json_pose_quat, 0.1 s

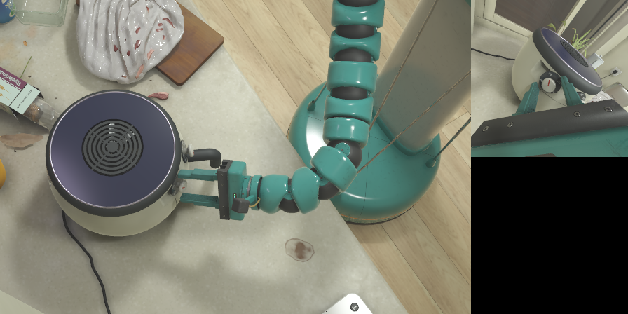R 763 65 149, 73 -64 -24, -29 -61 74, 44. Camera 943 418 1422, -22 -26 -94, -85 53 5
{"arm": {"position": [0.763, 0.065, 0.149], "rotation": [0.438, 0.785, 0.059, 0.434], "gripper": 0.044}}

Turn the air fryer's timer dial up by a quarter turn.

{"arm": {"position": [0.756, 0.070, 0.150]}}
